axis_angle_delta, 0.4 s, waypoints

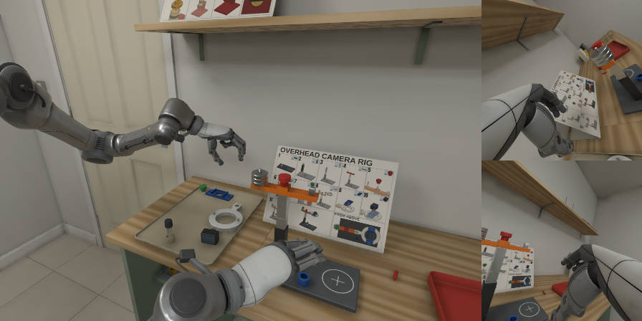R 708 78 224, 46 59 -66, 75 14 64, 104, tips 9 -10 133, 25 112 135, 6 113 135, -11 113 131. L 557 501 276, 29 20 -94, -95 -7 -31, 53, tips 13 -16 135, 26 -85 135, 7 -86 135, -11 -43 71. Base. Camera 640 -343 624, -5 92 -38, 100 5 -1

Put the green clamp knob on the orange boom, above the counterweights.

right position: 0.0 0.0 0.0; rotation: -0.31 0.28 -0.91 0.1; thumb: 0.0 0.0 0.0; index: 0.0 0.0 0.0; middle: 0.0 0.0 0.0; ring: 0.0 0.0 0.0
left position: -6.8 11.5 -6.7; rotation: 0.26 0.31 -0.91 4.9; gripper: 4.7; thumb: 0.0 -0.3 -0.1; index: 0.0 0.2 0.0; middle: 0.0 0.2 0.0; ring: 0.0 0.0 0.0
base: 0.0 0.0 0.0
